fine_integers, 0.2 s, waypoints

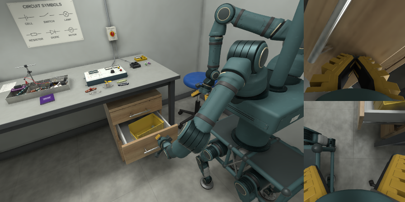R 360 101 613, 0 44 -90, 98 16 7, 87. L 359 426 425, 93 -10 -36, 36 48 80, 0. Camera -311 745 1197, 78 -33 -53, -43 -90 -7
35961,10104,61323,-17987,-21532,-4921,8708,35874,42571,42473,10706,16720,6115,0

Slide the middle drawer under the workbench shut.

35970,10111,61313,-17984,-21530,-4916,8712,41478,42541,42573,10711,16738,6106,0
